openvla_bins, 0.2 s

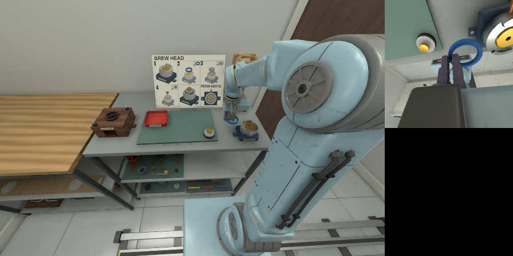R 157 -48 587, -1 68 73, 100 -4 4, 6. Base. Camera 516, 0 -68 -73

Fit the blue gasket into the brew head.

164 128 126 128 128 128 0 128 128 128
